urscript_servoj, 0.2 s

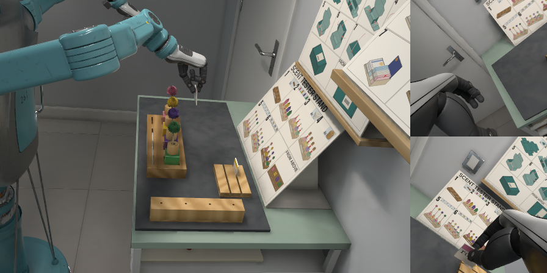R joints 123 18 -103 96 61 -73 91, 600 -30 235, 24 5 -97, 97 -8 24, 0, tips 15 40 124, 16 54 125, 7 44 63. L joints 106 87 -74 131 76 -85 53, 423 372 213, -1 0 -100, -99 -17 1, 50, tips 15 -14 124, 24 -79 125, 6 -79 125. Torso joints 269. Base. Camera 438 -1062 715, 17 84 -52, 98 -12 13
servoj([2.1513, 0.3118, -1.7991, 1.6748, 1.0687, -1.2825, 1.5892]) # right
rq_move(255) # right
set_thumb([0.015, 0.040, 0.124]) # right
set_index([0.016, 0.054, 0.125]) # right
set_middle([0.007, 0.044, 0.063]) # right
servoj([1.8579, 1.5245, -1.2952, 2.2913, 1.3274, -1.4889, 0.9233]) # left
rq_move(122) # left
set_thumb([0.015, -0.014, 0.124]) # left
set_index([0.024, -0.079, 0.125]) # left
set_middle([0.006, -0.079, 0.125]) # left
set_torso([0.269])
set_base([0.000, 0.000, 0.0000])

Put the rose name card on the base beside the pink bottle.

servoj([2.1715, 0.2039, -1.7731, 1.7354, 1.0762, -1.4074, 1.7082]) # right
set_thumb([0.016, 0.047, 0.122]) # right
set_index([0.017, 0.047, 0.123]) # right
servoj([1.8570, 1.5253, -1.2961, 2.2911, 1.3266, -1.4871, 0.9229]) # left
rq_move(123) # left
set_thumb([0.016, -0.014, 0.124]) # left
set_index([0.024, -0.080, 0.125]) # left
set_middle([0.006, -0.078, 0.125]) # left
